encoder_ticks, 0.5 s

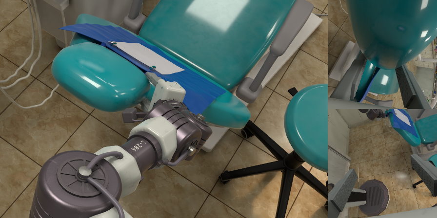R joints 102 43 -64 111 -65 35 -90, 456 -19 1343, -6 77 -64, 100 5 -4, 104. L joints 52 79 -83 94 -26 -57 -161, 493 671 981, 45 69 -57, 68 16 72, 52. Torso joints 848. Camera 108 441 1772, 41 19 -89, 56 -83 8
3208,2532,1319,3309,1314,2441,1026,104,2641,2951,1109,3114,1750,1397,218,52,848

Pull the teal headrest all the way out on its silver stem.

3206,2538,1324,3323,1317,2439,1035,104,2658,3066,1149,3254,1627,1363,299,46,850
